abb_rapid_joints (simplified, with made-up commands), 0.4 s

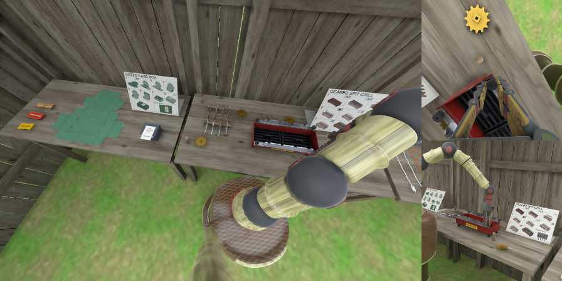R joints 68 20 33 85 0 42 -107, 259 -550 134, 0 0 -100, -63 77 0, 24. Torso joints 269. Base. Camera 38 171 923, 46 -8 -88, -18 -98 0
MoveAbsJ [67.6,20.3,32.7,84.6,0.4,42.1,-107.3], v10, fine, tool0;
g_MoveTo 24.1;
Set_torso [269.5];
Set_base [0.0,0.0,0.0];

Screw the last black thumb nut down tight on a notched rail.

MoveAbsJ [67.7,20.1,32.8,84.9,0.3,41.9,-55.6], v10, fine, tool0;
g_MoveTo 0.4;
